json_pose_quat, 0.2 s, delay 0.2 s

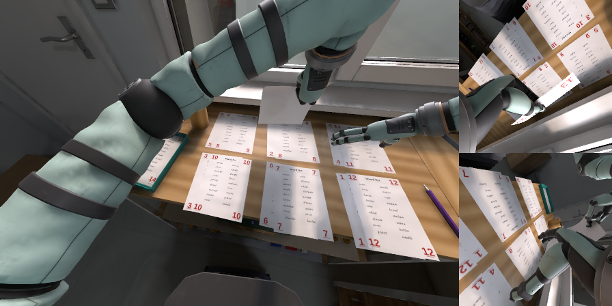R 529 -300 127, 37 -1 -93, 4 100 0, 81, tips 13 -19 98, 18 98 100, 3 98 100. L 587 -123 248, 86 -4 -50, 50 18 85, 0, tips 13 -33 105, 14 -44 106, 6 -37 58. Base. Head 6 36. Camera 236 -2 451, 59 9 -80, 10 -99 -4
{"right": {"position": [0.529, -0.300, 0.127], "rotation": [0.188, 0.020, 0.982, -0.002], "gripper": 0.081, "thumb": [0.013, -0.019, 0.098], "index": [0.018, 0.098, 0.100], "middle": [0.003, 0.098, 0.100]}, "left": {"position": [0.587, -0.123, 0.248], "rotation": [0.396, 0.561, 0.660, 0.305], "gripper": 0.000, "thumb": [0.013, -0.033, 0.105], "index": [0.014, -0.044, 0.106], "middle": [0.006, -0.037, 0.058]}, "base": [0.000, 0.000, 0.000], "head": [0.106, 0.628]}

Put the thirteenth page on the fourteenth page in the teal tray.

{"right": {"position": [0.529, -0.294, 0.129], "rotation": [0.188, 0.019, 0.982, -0.005], "thumb": [0.013, -0.019, 0.099], "index": [0.017, 0.097, 0.100]}, "left": {"position": [0.585, -0.117, 0.249], "rotation": [0.397, 0.561, 0.660, 0.303], "thumb": [0.013, -0.041, 0.103], "index": [0.015, -0.037, 0.103]}, "base": [-0.026, 0.092, 0.188], "head": [0.107, 0.628]}
